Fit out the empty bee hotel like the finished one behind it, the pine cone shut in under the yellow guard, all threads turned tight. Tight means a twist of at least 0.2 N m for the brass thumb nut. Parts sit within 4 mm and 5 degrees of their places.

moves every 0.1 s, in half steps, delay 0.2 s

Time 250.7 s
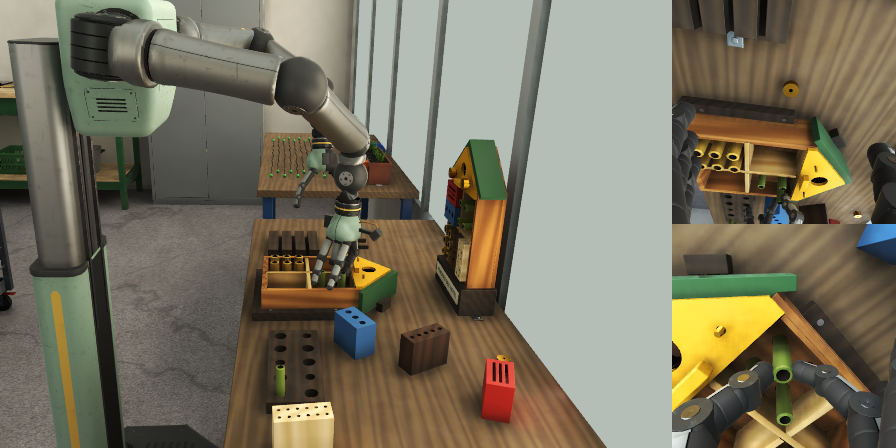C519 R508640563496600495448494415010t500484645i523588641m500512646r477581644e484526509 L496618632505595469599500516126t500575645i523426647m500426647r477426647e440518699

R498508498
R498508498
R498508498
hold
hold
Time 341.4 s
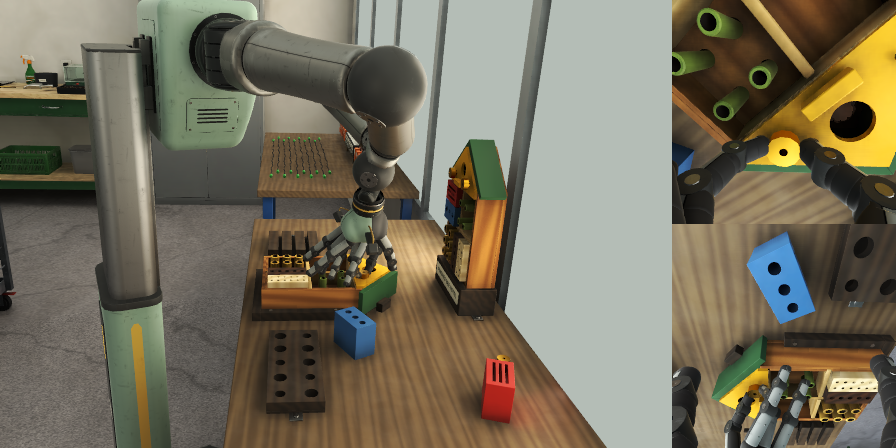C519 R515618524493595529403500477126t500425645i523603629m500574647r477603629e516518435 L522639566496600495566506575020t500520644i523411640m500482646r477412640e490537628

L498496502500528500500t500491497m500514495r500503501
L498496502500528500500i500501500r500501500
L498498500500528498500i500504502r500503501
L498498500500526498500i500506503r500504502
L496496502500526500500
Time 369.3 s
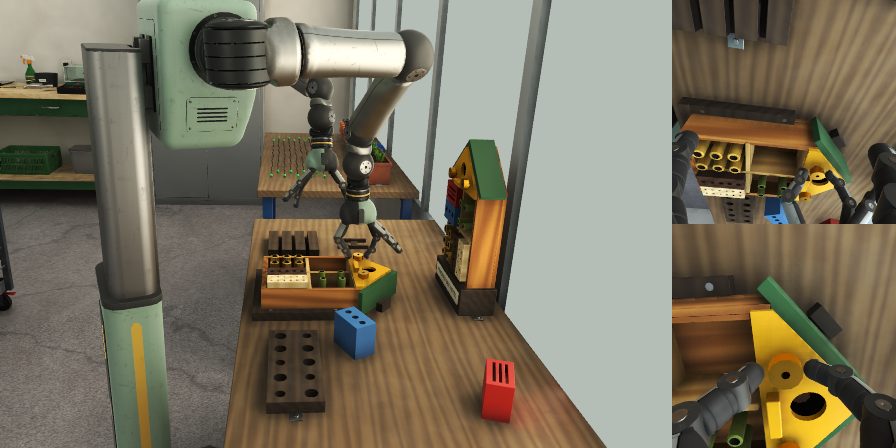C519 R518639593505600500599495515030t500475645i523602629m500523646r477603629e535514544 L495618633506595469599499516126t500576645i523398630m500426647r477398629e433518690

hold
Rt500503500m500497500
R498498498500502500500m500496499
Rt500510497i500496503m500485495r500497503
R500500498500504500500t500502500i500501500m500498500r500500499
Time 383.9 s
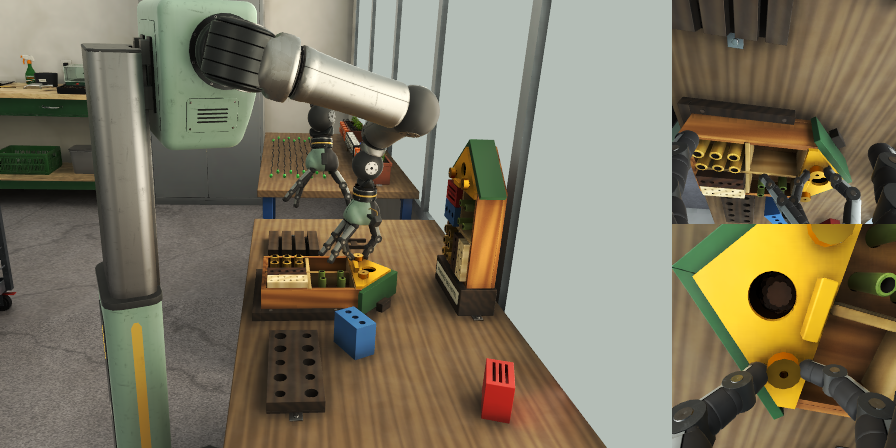C519 R518640593495600498406495466021t500479645i523588640m500518646r477593637e538538529 L495618633506595469599499516126t500576645i523398630m500426647r477398629e433518690

R498500496500620500500i500498501e502512484
R498500496500618500500r500498501
R498498496500616500500r500497502
R498500496500608500500r500496502
R498500496500570500500r500496502
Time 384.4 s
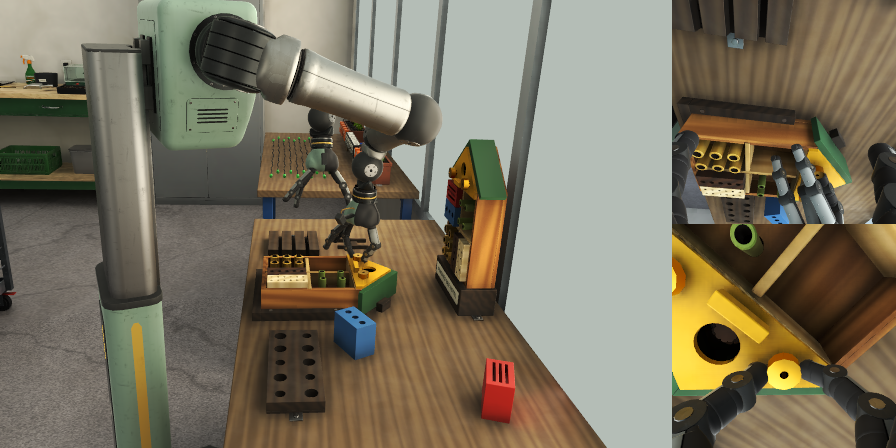C519 R518640593496600503427495568021t500480645i523587640m500518646r477593637e539543524 L495618633506595469599499516126t500576645i523398630m500426647r477398629e433518690

hold
Rr500498501
R500498498500500500500
Rt500502499m500495499
Rt500501500m500498500e504486504
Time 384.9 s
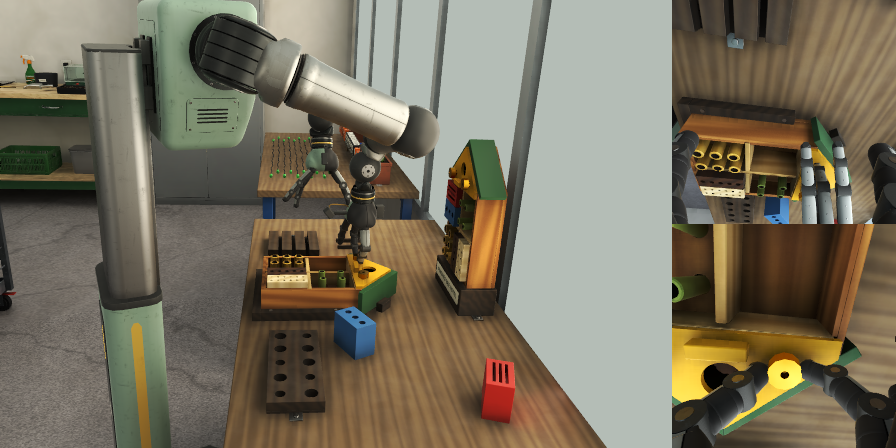C519 R518640593498600505471495595021t500480645i523587640m500519646r477588640e538547521 L495618633506595469599499516126t500576645i523398630m500426647r477398629e433518690

Rt500499500m500501500r500501500
R498498498500498500500
R498500498500492500500t500499500m500501500e503488506
R498498498500454500500t500499500r500499500e507472513
R498494498500414500500t500497500m500503500
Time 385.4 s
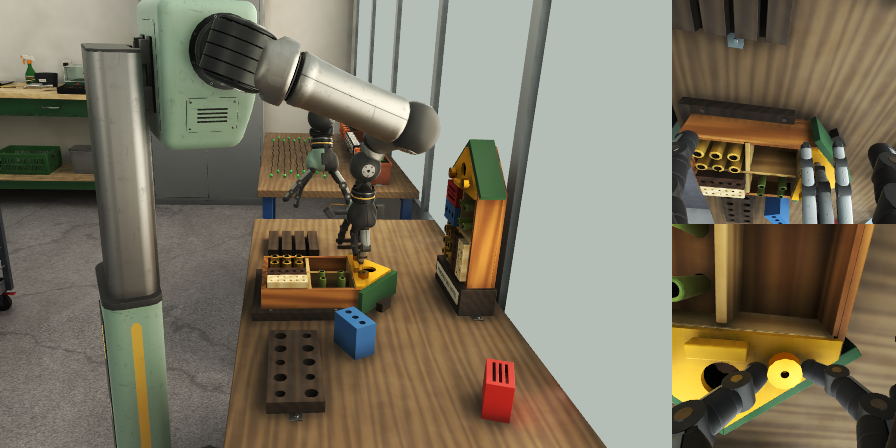C519 R518640593498600504470495595024t500479645i523587640m500520647r477589639e538545522 L495618633506595469599499516126t500576645i523398630m500426647r477398629e433518690

R500494500502394500500
R500494498502388500500e504466523
R500494498500388500500i500502499r500502499
R500496498500390500500t500499500i500509494r500508495
R498496500500390500500i500511492r500509494
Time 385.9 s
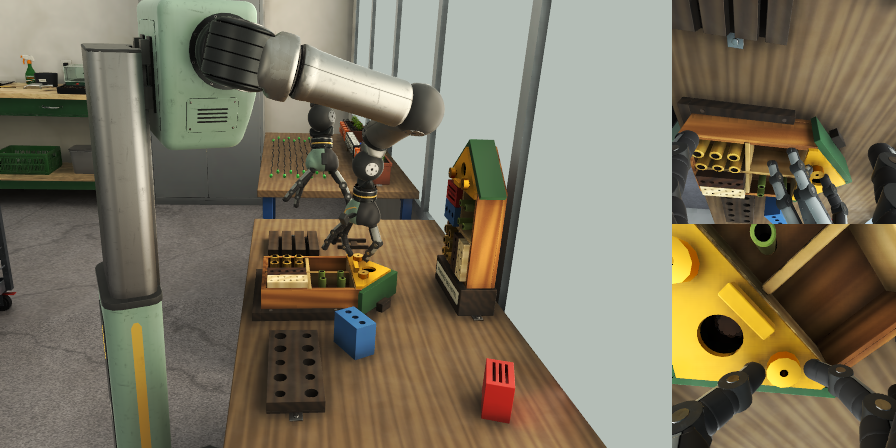C519 R518639593495600502409495541029t500476645i523587640m500523647r477588640e540537526 L495618633506595469599499516126t500576645i523398630m500426647r477398629e433518690

R498496498500388500500t500499500i500511492r500510493
R498496498502388500500i500508494r500508494
R498498498502390500500i500505496
R498498498500388500500i500503498r500503497
R496498498500388500500
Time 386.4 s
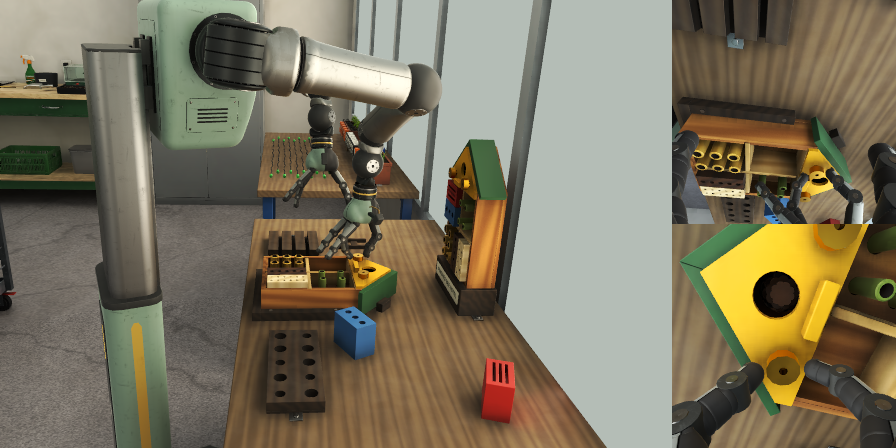C519 R518639593496600497418495443030t500475645i523600631m500523647r477600631e539529533 L495618633506595469599499516126t500576645i523398630m500426647r477398629e433518690

R498498500500390500500i500501499
R498498498500390500500
R498498498500388500500
R498500498502390500500
R498502498502390500500e493484511
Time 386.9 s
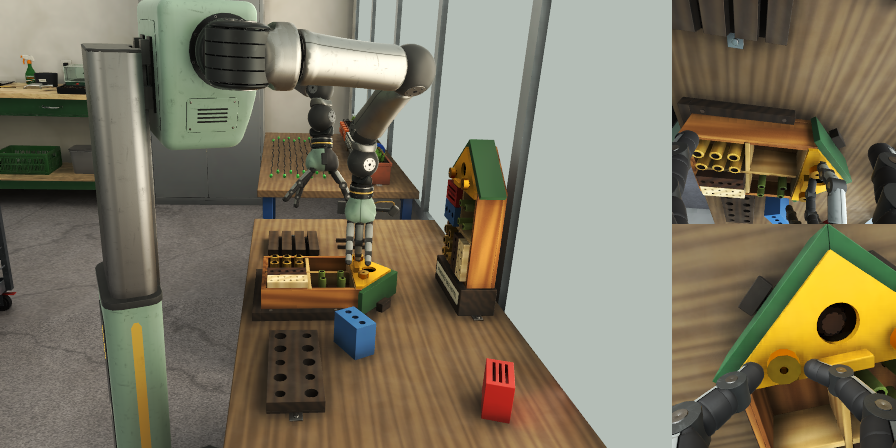C519 R518639593501600494508494401030t500475645i523602629m500523647r477602629e536520541 L495618633506595469599499516126t500576645i523398630m500426647r477398629e433518690

R498502496500388500500e503510492
R498502496500390500500e510526479
R498502496500390500500
R498500496500390500500
R498500498500396500500
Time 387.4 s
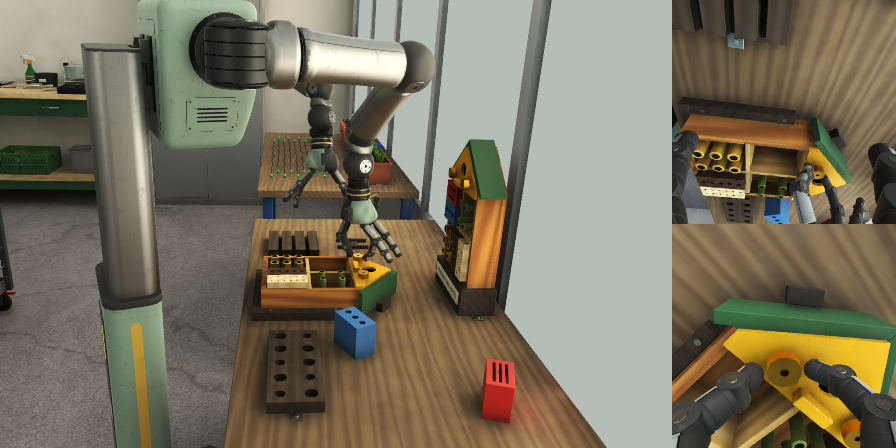C519 R518640593505600497589494455030t500475645i523602629m500523647r477602629e536519542 L495618633506595469599499516126t500576645i523398630m500426647r477398629e434518690

R498500498500436500500
R498500498502476500500
hold
R500498496
Rt500502500m500498500
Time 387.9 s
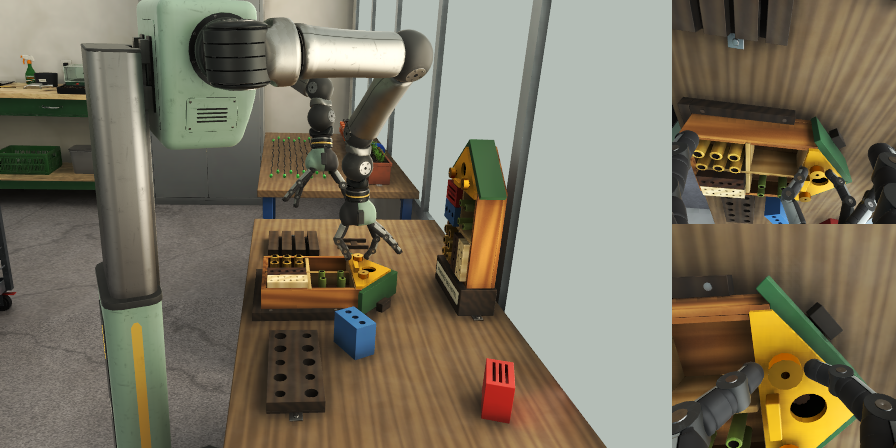C519 R518640593506600501599494514030t500475645i523602629m500523647r477602629e535514544 L495618633506595469599499516126t500576645i523398630m500426647r477398629e433518690

hold
Rt500506498i500498502m500491497r500499502
Rt500501500i500501500m500499500r500501500
R498498498500504500500t500501500m500499500
R498498498500522500500t500508498i500497502m500488496r500497503
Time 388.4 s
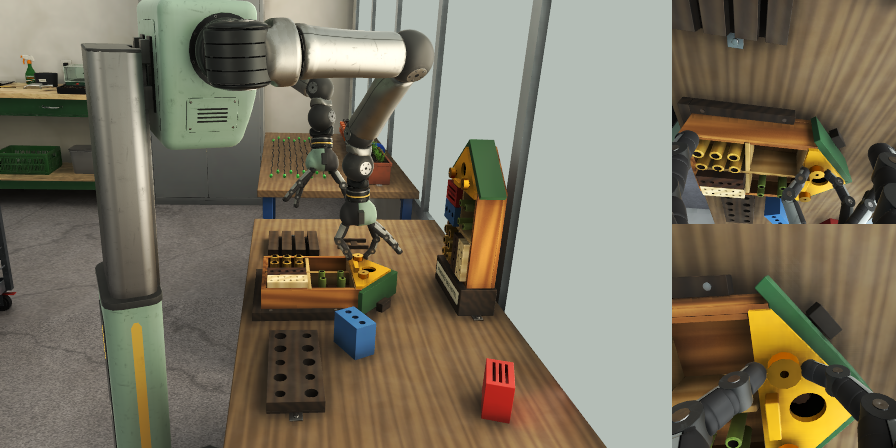C519 R518640593506600501599494514024t500478644i523602630m500520646r477602629e535514544 L495618633506595469599499516126t500576645i523398630m500426647r477398629e433518690

R498500498500544500500t500516494i500495505m500476490r500494505
R498500498500576500500t500516494i500493506m500475489r500492506
R498498498500602500500t500512496i500494505m500479492r500493506
R498498498500612500500t500512496i500494505r500494505
R498498496500616500500i500495504r500493504
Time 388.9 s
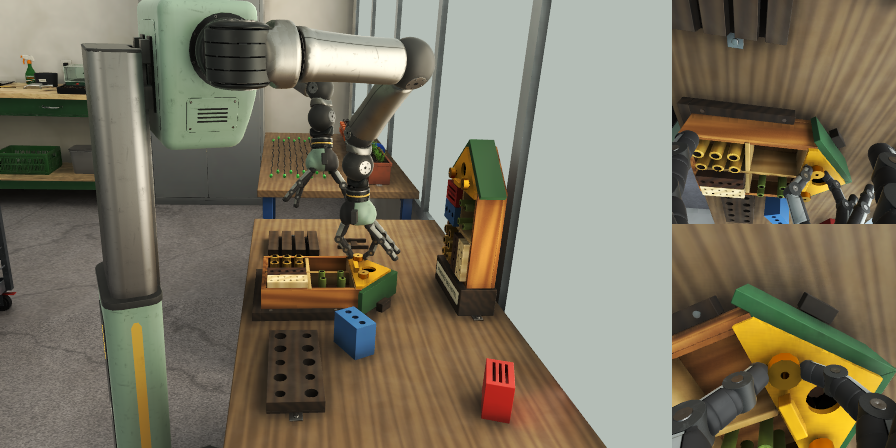C519 R518640593505600498596494471020t500480644i523596635m500518646r477596635e536517543 L495618633506595469599499516126t500576645i523398630m500426647r477398629e433518690

R498498496500618500500i500496503m500481493
R498498496500616500500t500511496m500482493r500497502
R498498498500616500500t500510497m500484494
R498500498500616500500t500509497m500485495
R498498496500618500500t500508497m500486495
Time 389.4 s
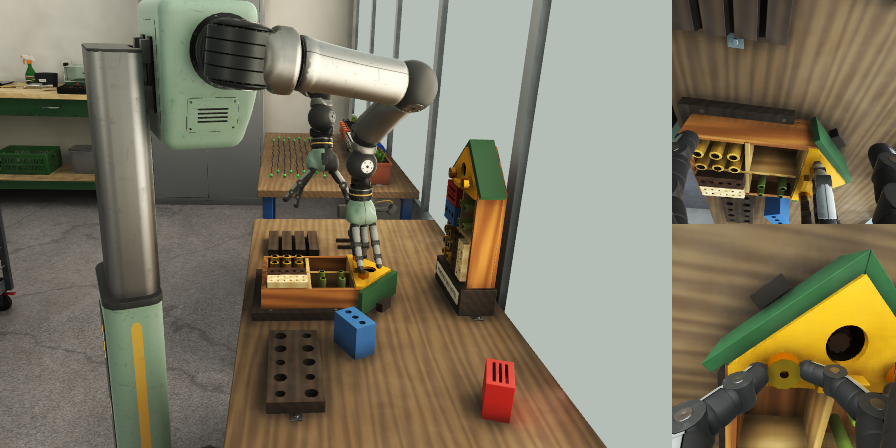C519 R518640593501600494520494402020t500480644i523590640m500518646r477586642e537527538 L495618633506595469599499516126t500576645i523398630m500426647r477398629e433518690

R498498496500618500500i500499500m500487495
R498500496500614500500t500508498m500488496
R498500498500616500500e502522478
R498498498500616500500i500496502e504508486
R498498496500618500500i500494503
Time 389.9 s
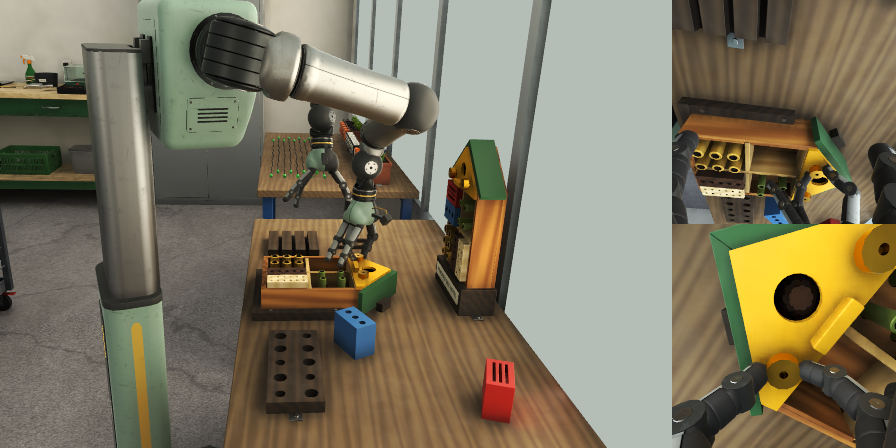C519 R518640593496600496423494437021t500479644i523588640m500518646r477587642e538537531 L495618633506595469599499516126t500576645i523398630m500426647r477398629e433518690

R498500498500616500500t500508497i500494503m500489496e504506484
R500500498500616500500t500507498i500495503m500490497
R498498496500616500500t500506498i500495502m500491497
R498498496500608500500e496528481
R500500496500570500500
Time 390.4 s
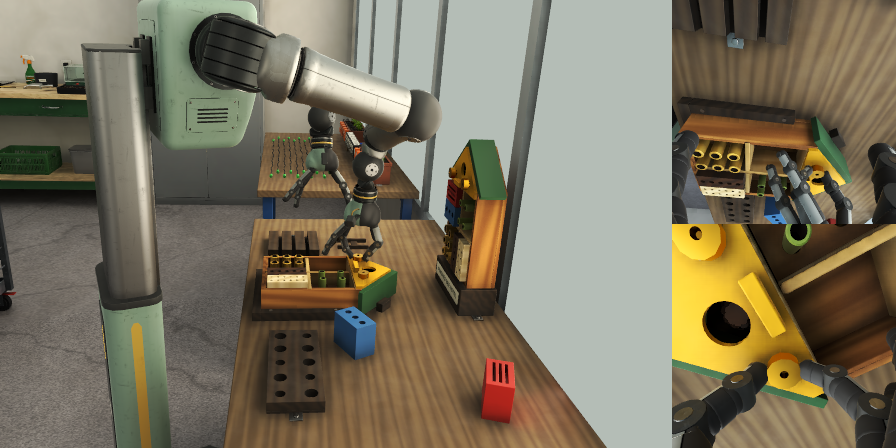C519 R518640593495600502408495539021t500479645i523581644m500518646r477587642e539540526 L495618633506595469599499516126t500576645i523398630m500426647r477398629e433518690

Rm500491497
hold
R500500498500500500500m500490497
hold
hold
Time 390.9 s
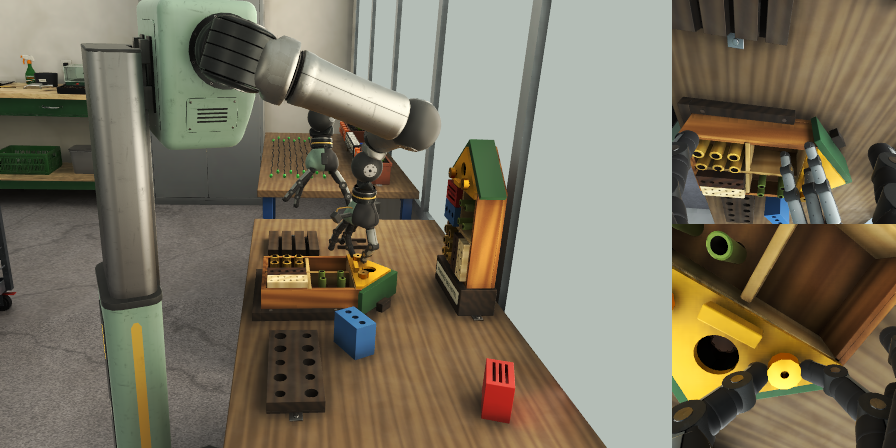C519 R518640593496600503432495573022t500480644i523578645m500519646r477587641e538544523 L495618633506595469599499516126t500576645i523398630m500426647r477398629e433518690

hold
hold
Rt500504499m500492498r500501499e501490506
Rt500501499m500497499r500501500
Rt500499500m500501500
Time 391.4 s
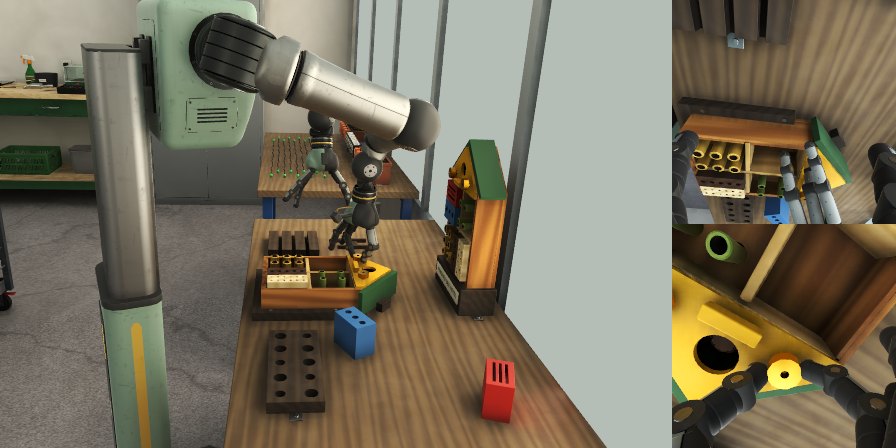C519 R518640593496600503432495573021t500480644i523578645m500519646r477587641e538544523 L495618633506595469599499516126t500576645i523398630m500426647r477398629e433518690

R498498498500492500500r500501499e503488506
R498494498500458500500t500499500m500501500e507470513
R498492498500422500500t500499500r500499501
R500492500500406500500t500497500m500502500r500498502
R500494498500404500500t500498500i500504498r500502499
